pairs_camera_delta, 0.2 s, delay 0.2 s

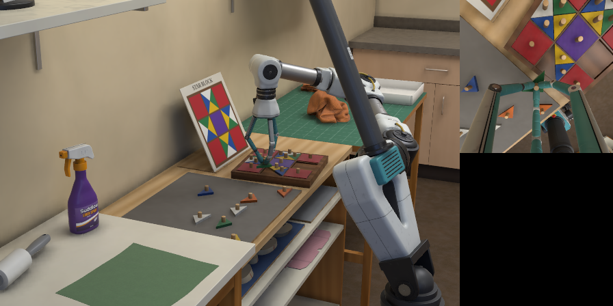R 112 22 2279, 0 95 32, 98 6 -17, 7, tips 0 -10 198, 9 5 199, -7 4 199. Base. Camera 1590, 0 -95 -32

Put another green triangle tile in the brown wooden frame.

position x=+10 y=-1 z=+62 rotation rx=+0.4 ry=-7.0 rz=-2.4 grip=-7 thumb thumb_x=+0 thumb_y=+11 thumb_z=-4 index index_x=-16 index_y=-10 index_z=-7 middle middle_x=+16 middle_y=-9 middle_z=-7 | base forward=+0 left=+0 turn_left=+0.0
